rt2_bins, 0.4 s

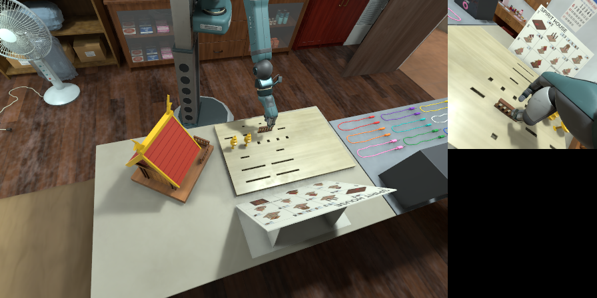R 374 -588 890, 8 3 -100, 33 -94 0, 11, tips 15 28 124, 15 66 125, 6 43 74. Base. Camera 155 -1214 1588, 3 55 -84, 99 7 8

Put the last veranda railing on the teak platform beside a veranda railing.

0 129 128 108 128 126 126 224 128 128 128 128 128 128 128 128 128 128 128 128
